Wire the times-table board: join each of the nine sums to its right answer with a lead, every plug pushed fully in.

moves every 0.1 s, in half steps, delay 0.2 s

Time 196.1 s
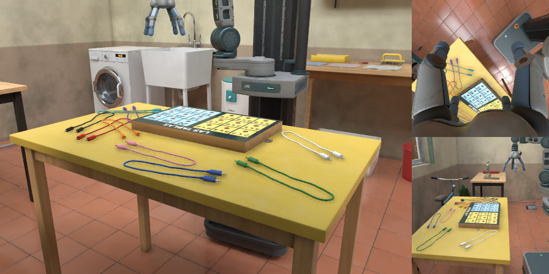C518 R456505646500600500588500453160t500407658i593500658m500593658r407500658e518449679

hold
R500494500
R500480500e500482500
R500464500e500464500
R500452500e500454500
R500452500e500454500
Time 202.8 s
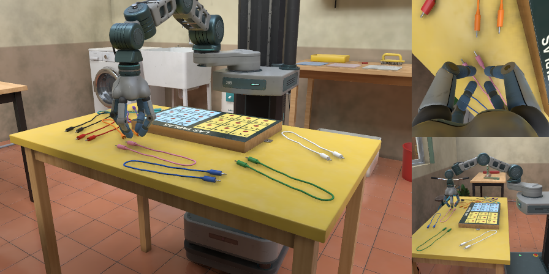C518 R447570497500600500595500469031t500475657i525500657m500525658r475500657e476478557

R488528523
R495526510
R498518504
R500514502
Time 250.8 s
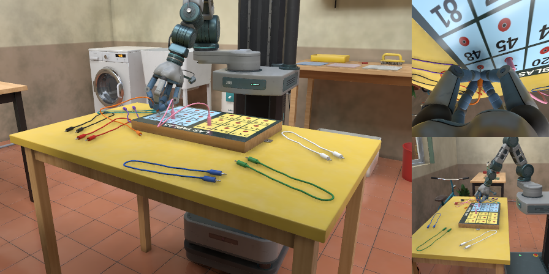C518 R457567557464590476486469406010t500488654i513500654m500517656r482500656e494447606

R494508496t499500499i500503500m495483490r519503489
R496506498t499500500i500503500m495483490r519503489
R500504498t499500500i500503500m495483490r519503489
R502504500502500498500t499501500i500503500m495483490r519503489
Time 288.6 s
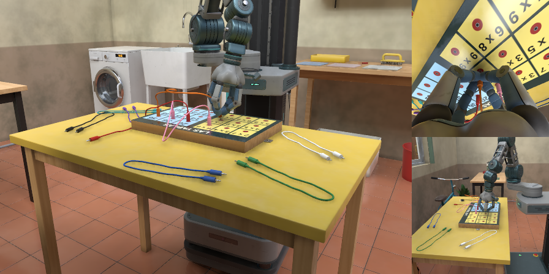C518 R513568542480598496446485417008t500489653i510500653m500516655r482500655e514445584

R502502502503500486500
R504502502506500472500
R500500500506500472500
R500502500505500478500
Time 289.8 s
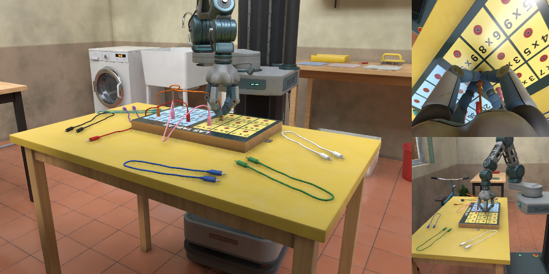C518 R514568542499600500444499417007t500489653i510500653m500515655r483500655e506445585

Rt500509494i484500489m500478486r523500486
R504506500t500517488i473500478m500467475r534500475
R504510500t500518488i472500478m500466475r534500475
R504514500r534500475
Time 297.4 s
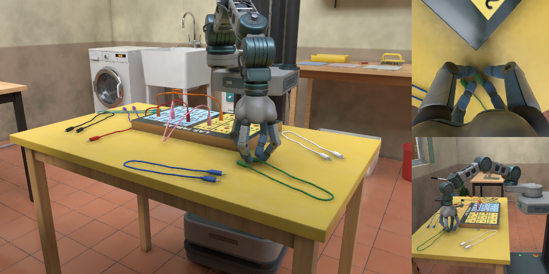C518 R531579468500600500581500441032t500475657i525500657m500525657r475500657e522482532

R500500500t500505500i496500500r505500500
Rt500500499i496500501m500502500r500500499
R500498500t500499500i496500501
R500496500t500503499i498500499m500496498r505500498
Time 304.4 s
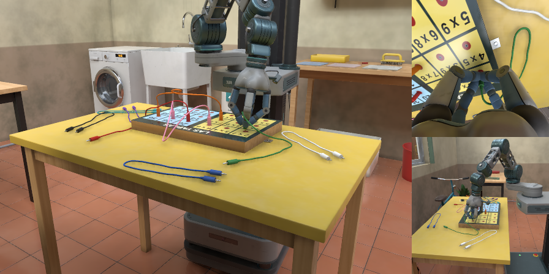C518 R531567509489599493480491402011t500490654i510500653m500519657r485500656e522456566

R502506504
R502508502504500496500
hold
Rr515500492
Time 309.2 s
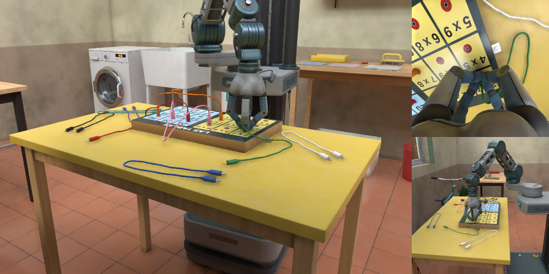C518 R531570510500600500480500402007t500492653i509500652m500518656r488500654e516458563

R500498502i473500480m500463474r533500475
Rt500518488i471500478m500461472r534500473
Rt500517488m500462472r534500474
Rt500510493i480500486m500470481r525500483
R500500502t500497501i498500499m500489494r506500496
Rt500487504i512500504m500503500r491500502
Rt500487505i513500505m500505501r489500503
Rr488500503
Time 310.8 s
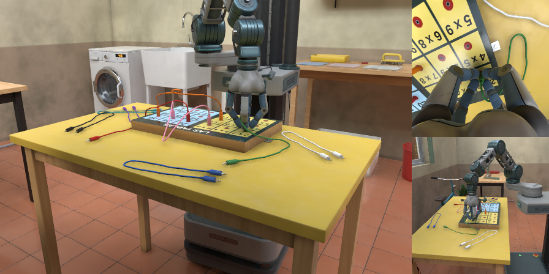C518 R530568509500600500480500402015t500484658i518500657m500518658r483500658e515458563

Rt500507497i492500496m500491495r510500495
Rt500500499i498500500m500497499r501500499
Rt500499500
Ri499500501r500500501
Ri498500500m500497499r502500500
Rt500505498i492500496m500490496r509500496
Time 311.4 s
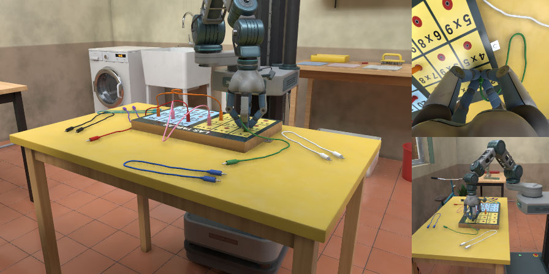C518 R530568509500600500480500402010t500486657i515500657m500515658r485500657e515458563

Rt500510495i486500492m500484492r515500492
Rm500485492
Rt500507497i489500494m500488494r511500494
Rt500505498i492500496m500491495r508500496
Rt500504498i493500496m500492496
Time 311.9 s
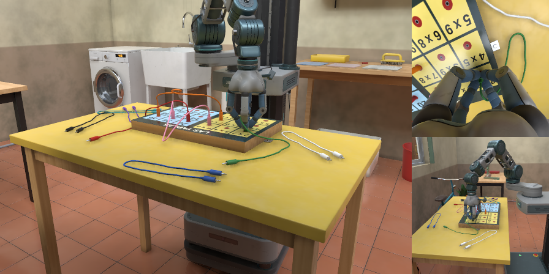C518 R530568509500600500480500402007t500488657i513500657m500514658r487500657e515458563

R500500502i494500497m500493496r507500497
R500502502t500503499i495500498m500494497r505500498
R500504502t500502499i496500498m500495498r504500498
R500510502
R500516502
R500520502
R500522500t500504498i493500497m500491496r508500496
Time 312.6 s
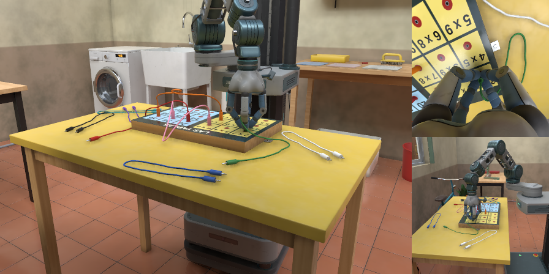C518 R530569509500600500480500402008t500487657i514500657m500515658r486500657e515458563

R498520500t500505498i492500496m500490495r509500496
R498516498i491500496
R500514498t500506497m500489494r510500495
R502514500i490500495m500489495
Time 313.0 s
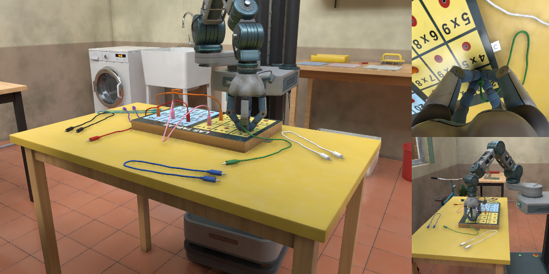C518 R530571509500600500480500402007t500488657i513500657m500514657r487500657e516459561

Rm500490495
R504512504m500489494r511500494
R502512504t500507496i488500494m500487493r513500493
R500512506t500508496m500486493
R498512506t500509496i486500493m500485492r515500492
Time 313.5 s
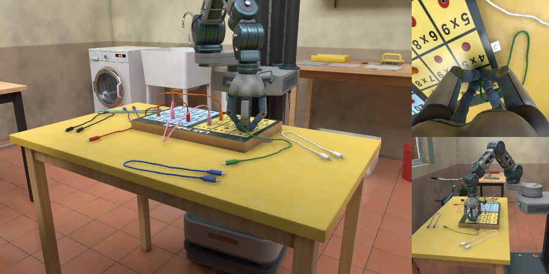C518 R530571509500600500480500402007t500488656i513500656m500514657r487500657e516459561

R496512504t500510495i484500491m500482491r517500491
Ri483500491m500482490e498512498
R496512502i484500491m500483491
R496512500t500509496i485500492r515500492
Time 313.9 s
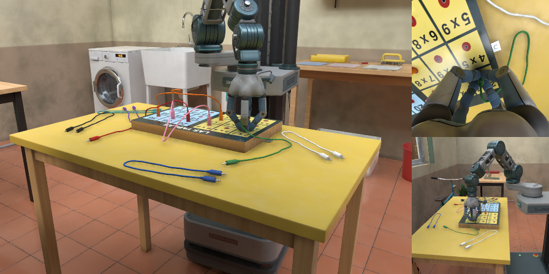C518 R530571509500600500480500402007t500488656i513500656m500514657r487500657e516459562

R498512498i486500493m500484492
R500512498t500508496
R502514500i487500493m500486493r514500493
R500518500t500507497i488500494m500487494r512500494
R500522502i489500495m500488494
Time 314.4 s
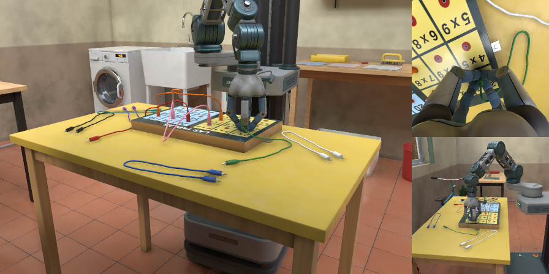C518 R530571509500600500480500402007t500488656i513500656m500514657r487500657e515460562

R498524502t500506497r511500494
R498522502i490500495m500489495r511500495
R498512502r510500495
R498502502r511500495
R500496502t500507497i489500494m500487494r512500494
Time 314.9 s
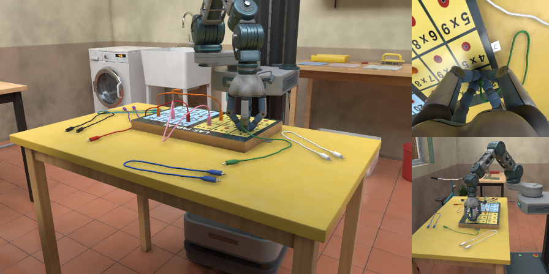C518 R530571509500600499480499402007t500488656i513500657m500514657r487500657e515460562

R500494502
R500494502i489500495m500488494r511500494
Rt500505497i491500495m500490494r510500495
Rt500504498i493500497m500492496r508500497
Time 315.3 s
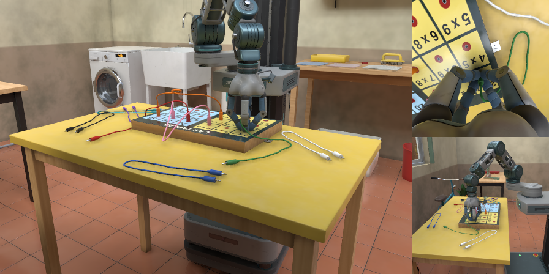C518 R530571509500600500480500402007t500488657i513500657m500514658r487500657e515459562

Rt500503499i495500498m500493497r506500498
Rt500502499i496500498m500494498r505500498
R500498502t500499499i499500498m500497498r502500498
R500502500t500494500i504500499m500503499r496500499
Rt500490500i508500500m500507499r492500499
Rt500491501i509500501m500508500r491500500
R500500500i506500501m500508500
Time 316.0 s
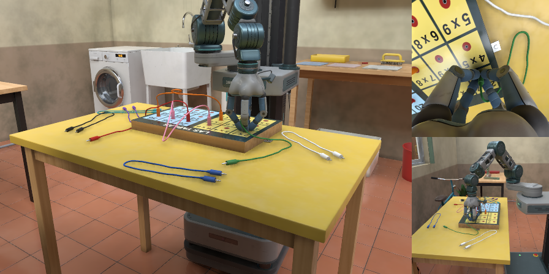C518 R530571509500600500480500402016t500482657i517500657m500517657r483500657e516459562

Rr497500500
Rm500504500r499500500
hold
Rm500502501
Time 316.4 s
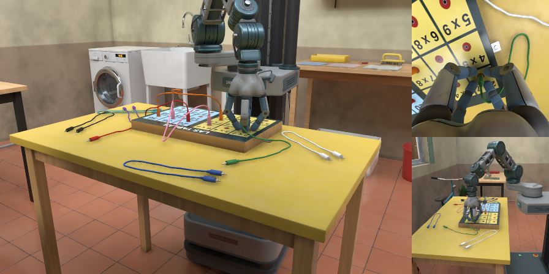C518 R530571509500600500480500402027t500477658i523500658m500524657r477500657e516459562

hold
R500496500m500501501
R500490500t500505500i495500500m500496500r504500500
R498488500m500489500
R498488498t500505500i495500500r504500500
Rt500505500i494500500m500495500r504500500
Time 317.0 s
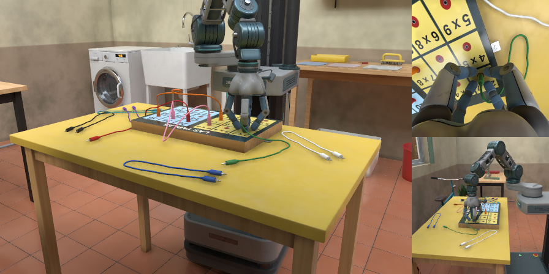C518 R530570509500600500480500402028t500478658i522500658m500524658r477500657e515459562

Rt500505500m500496500r504500500
Rr504500500
Rt500502499i497500499m500496499r502500499
Rt500501499i499500499m500498499r503500500
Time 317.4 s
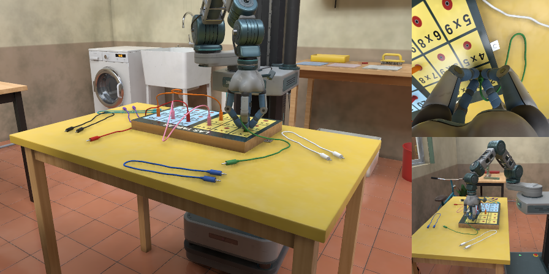C518 R530568509500600500480500402012t500485658i516500658m500516658r483500657e515458563

Ri499500499
Rt500501500i499500499
Rm500498499
Ri498500500
Rm500497499
Ri497500500
Ri497500499
Rr502500500
R502500502m500497499
R506500504
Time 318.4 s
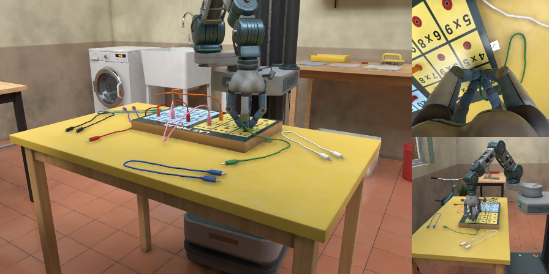C518 R530568509500600500480500402010t500486658i514500658m500515658r485500658e515458563

R506502504m500496498r502500499
R504506504
R504510504m500495498
R502514504i498500499m500495498r503500498
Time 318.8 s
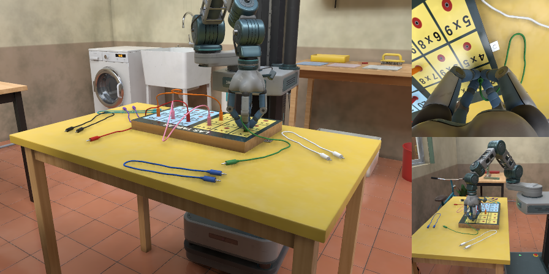C518 R530568509500600500480500402010t500486658i514500658m500515658r485500658e515458563

R502518502r504500498
R502520502m500494497
R502516500
R500514500i499500499m500494497r505500498
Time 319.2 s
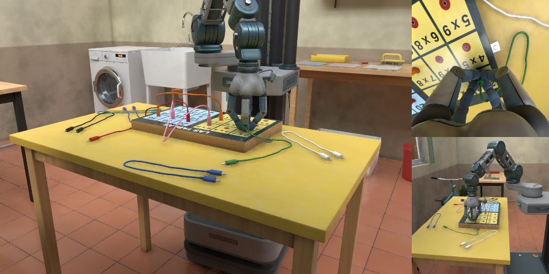C518 R530571509500600500480500402010t500486657i513500657m500515658r485500658e516459562

R502514500
R504512500m500494497
R506512502
R506512504m500493497
R506512506t500499500r505500498
R505512508i499500500m500493498r506500498
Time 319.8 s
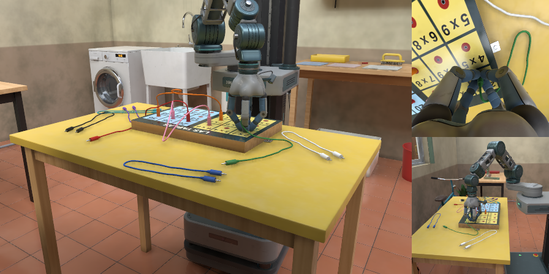C518 R530571509499600500479500402009t500487657i513500657m500515657r485500658e516459562

R503512508
R500512506m500492498
R500514504
R498514502m500492497r506500498
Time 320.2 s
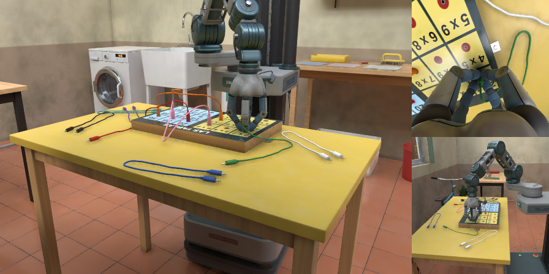C518 R530571509500600499480499402010t500486657i513500657m500515658r485500658e516459562

R500514502t500501500i499500500
R502514500
R504514500r507500498
R506514502i500500499
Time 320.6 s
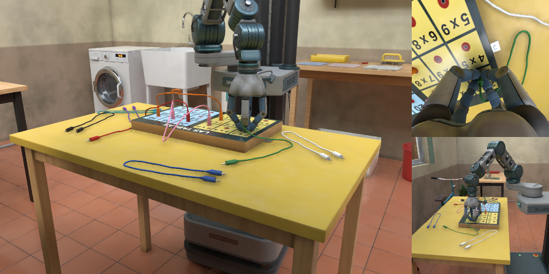C518 R530571509500600499480499402009t500486657i513500658m500514658r486500658e516459562

R504520504
R504524504
hold
Ri499500500
R502514504r507500497
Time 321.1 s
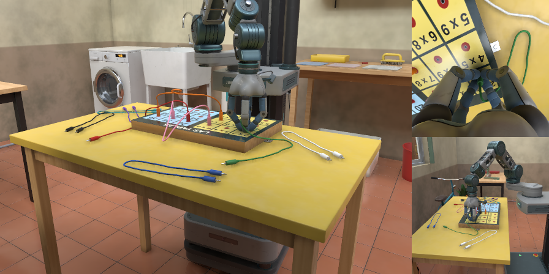C518 R530571509499600499479499402009t500486657i514500657m500514658r486500658e516459562

R502504504
R502498504m500492496
R504494504
R504494504r508500497
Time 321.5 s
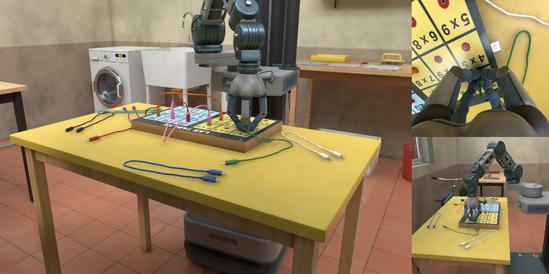C518 R530571509499600500480500402009t500486658i514500657m500514658r486500658e516459562

hold
Rr509500496
hold
Rt500494500i506500500m500496495r503500495
R502500502t500491500i511500500m500501495r498500495
Ri510500500m500502495r496500495
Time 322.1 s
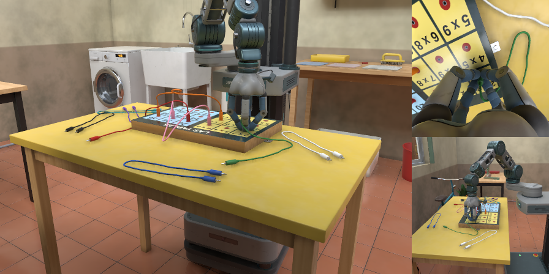C518 R530570509500600500480500402010t500486657i514500657m500515658r485500659e516459562

R500500500i505500500m500503497r495500497
Rm500503499r495500500
Rm500504500r495500503
Rm500504501
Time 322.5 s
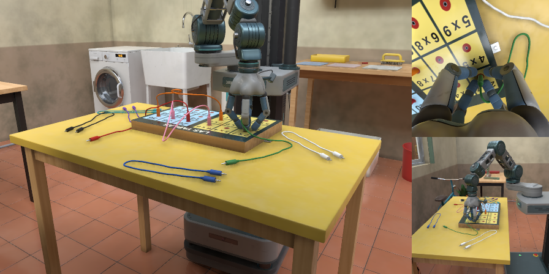C518 R531570509500600500480500402021t500478657i523500657m500518654r482500654e516459562

Rm500504502r498500503
hold
Rm500503503
hold
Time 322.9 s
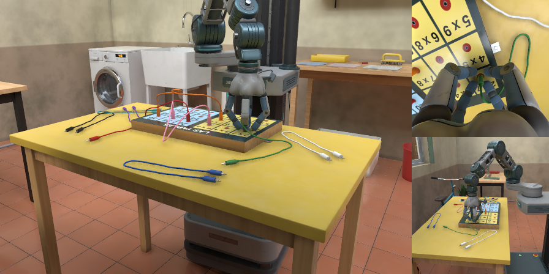C518 R531570509500600500480500402025t500477658i523500657m500522655r477500657e516459562

R500496500m500502502
R498492498t500505500i495500500m500497501r505500500
R496490498m500490501
R496490498t500505500i495500500m500493500r506500500
Rt500505500i495500500m500495500r506500500
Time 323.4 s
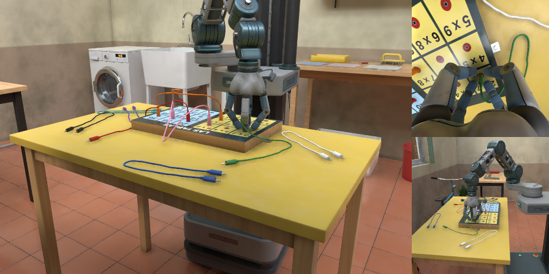C518 R530570509500600500480500402026t500478658i522500657m500523657r478500658e516458562

Rt500504500i495500500m500496500
Rt500502499i497500499m500495498r504500498
Rt500506497i491500496m500488495r509500495
Rt500501500i498500500m500498499r501500500
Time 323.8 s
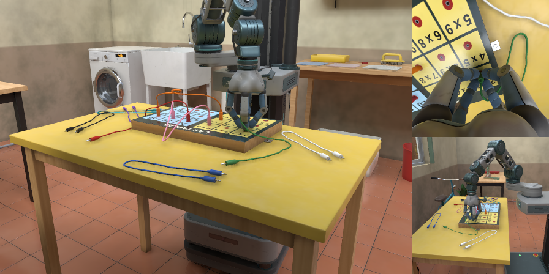C518 R530568509500600500480500402012t500485658i516500657m500516658r485500658e515458563

Rt500503499i495500498m500494497r505500498
Rt500506497i489500495m500488494r511500495
Rt500511494i483500490m500481490r518500490
Rt500510495i485500492m500483491r516500492
Rt500509495r515500492
